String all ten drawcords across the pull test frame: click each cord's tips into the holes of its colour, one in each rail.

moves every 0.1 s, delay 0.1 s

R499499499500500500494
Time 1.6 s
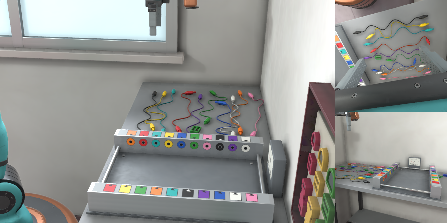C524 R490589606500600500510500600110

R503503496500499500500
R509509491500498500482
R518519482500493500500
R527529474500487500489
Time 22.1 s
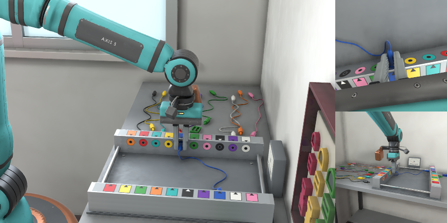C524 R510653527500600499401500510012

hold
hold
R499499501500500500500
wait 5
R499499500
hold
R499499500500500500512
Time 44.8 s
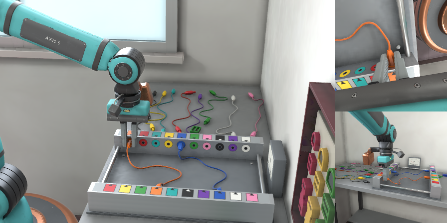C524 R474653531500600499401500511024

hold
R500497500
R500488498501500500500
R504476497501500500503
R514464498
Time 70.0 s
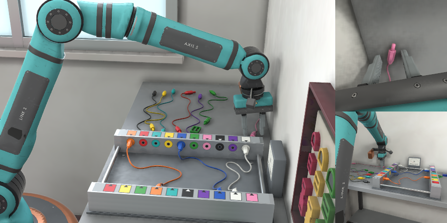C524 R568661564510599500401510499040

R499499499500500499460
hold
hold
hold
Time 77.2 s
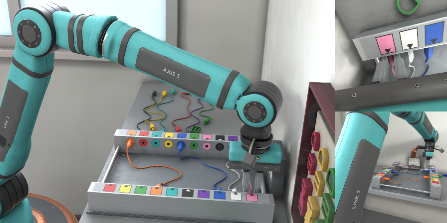C524 R549652470500600501401500510012

hold
hold
hold
R500492502499500500500
R500482505499500499503
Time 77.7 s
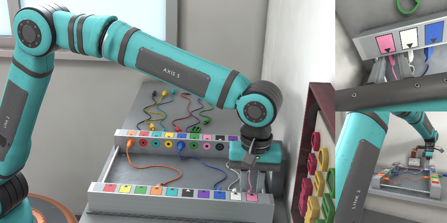C524 R549652470500600501401500510024

R501469515
R503460528
R505466545499501499500
R508478558499502498500
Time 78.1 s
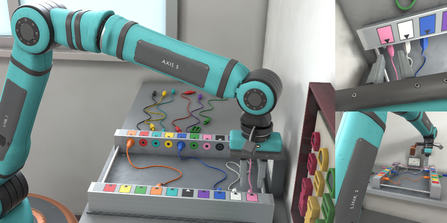C524 R550645473501600500401500510027

R509490565
R510496568500502497500
R511500569500502497500
R511501570500502497500
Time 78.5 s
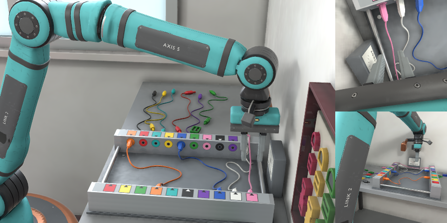C524 R553640493502600499401502512027

R511500570500502497500
R510500570500502498500
R510501570500502497500
R510501569
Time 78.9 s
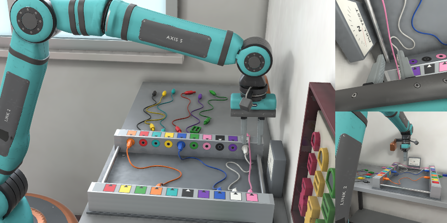C524 R556640515505600498401505515027

R510501569500502497500
R510502569500502497500
R510505568
R510507567501501498500
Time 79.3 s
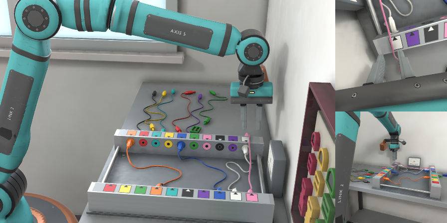C524 R560641538508600498402508517027

R508508557501501498500
R506507544
R503504526
R501501513
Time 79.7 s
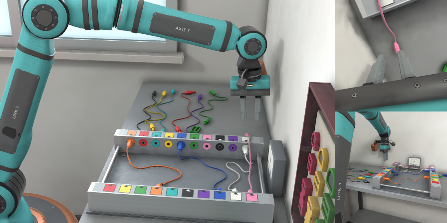C524 R563644557510599498402510518027

hold
hold
hold
hold
hold
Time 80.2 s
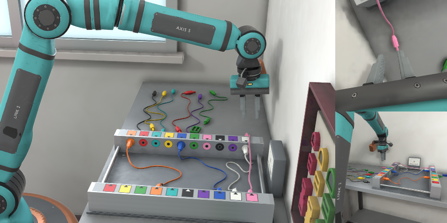C524 R564645561510599498402511518027

R499498499
R499498497
hold
R499499497
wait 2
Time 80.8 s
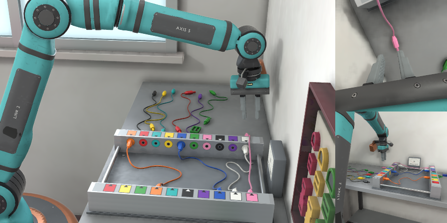C524 R564644560510599498402511518027

hold
R497508498500498502500
R495519497500495505500
R494535496501493508500
R494543496501491509500
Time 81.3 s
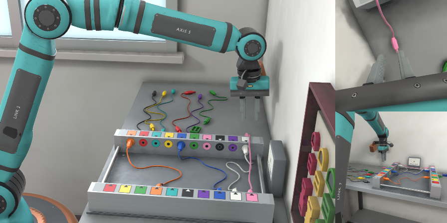C524 R563647559509600498402509516027

R495540496501493507500
R497529497501496504500
R498515499
hold
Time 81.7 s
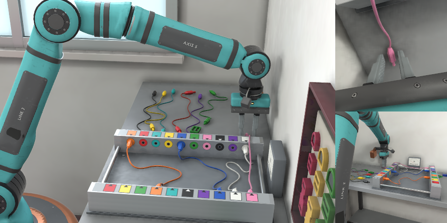C524 R562660558500600500400501508027

hold
R499499500500500500473
hold
hold
hold
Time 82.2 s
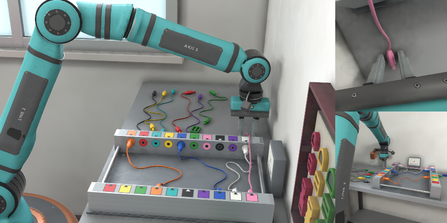C524 R562662558500600500400500508027

hold
hold
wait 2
R499490499
R499479499
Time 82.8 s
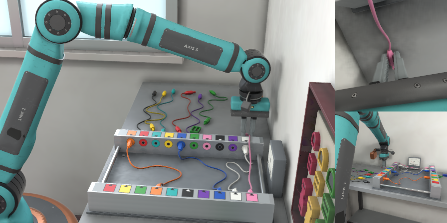C524 R562662558500600500400500508012

R498461498
R495447495
R487443484
R476448472500501500500
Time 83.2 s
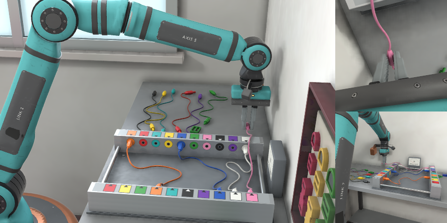C524 R561650558500600500400500508012

R466464459
R459480451
R455492446
R453497445
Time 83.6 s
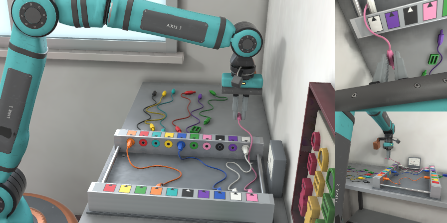C524 R551639545500600500400500509012

R453499445
R454501446
R457509449499501500500
R461519456
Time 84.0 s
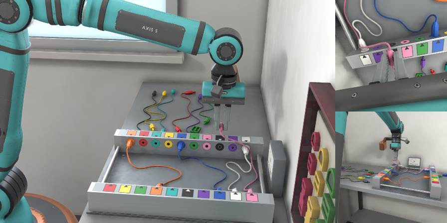C524 R536639527500600500400500509012

R472531471
R483537487
R493532501
R498522508
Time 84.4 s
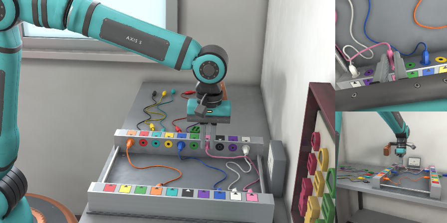C524 R527649518500600500400500510012

R499509509
hold
hold
hold
